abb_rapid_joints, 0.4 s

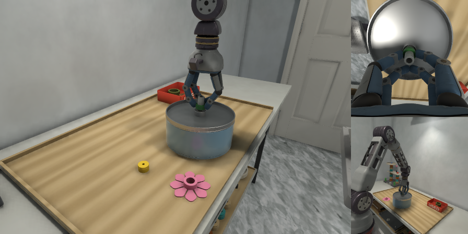R joints -15 22 116 0 42 8, 761 123 135, -1 0 -100, 99 13 -1, 21, tips 18 -19 146, 18 19 146, -18 6 142, -18 -6 142. Torso joints 361. Base. Camera 509 640 362, 50 -75 -44, -83 -56 1
MoveAbsJ [-14.9,22.4,115.6,0.0,42.5,7.6], vmax, fine, tool0;
g_MoveTo 21.4;
Set_thumb [17.8,-18.7,146.2];
Set_index [18.4,18.7,146.1];
Set_middle [-18.4,6.0,142.4];
Set_ring [-18.4,-6.4,142.3];
Set_torso [361.3];
Set_base [0.0,0.0,0.0];

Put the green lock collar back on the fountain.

MoveAbsJ [-16.2,21.2,118.0,0.1,41.1,65.4], vmax, fine, tool0;
g_MoveTo 6.5;
Set_thumb [18.0,-6.2,141.8];
Set_index [18.4,0.4,139.1];
Set_middle [-18.4,1.9,140.3];
Set_ring [-18.4,-2.2,140.2];
